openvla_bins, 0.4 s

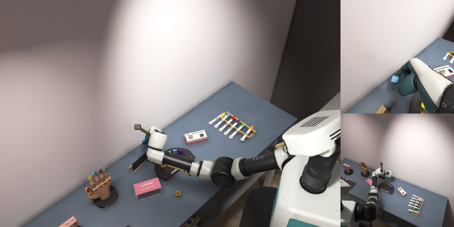R -121 131 1538, -46 50 73, 33 -68 66, 6, tips 15 31 125, 15 60 126, 7 44 65, -9 40 58, -21 40 52. Base. Camera 1262, -4 -71 -71

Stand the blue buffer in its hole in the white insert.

186 96 121 112 114 101 0 128 128 128 128 128 128 128 129 127 127 129 127 128 129 127 128 128 128
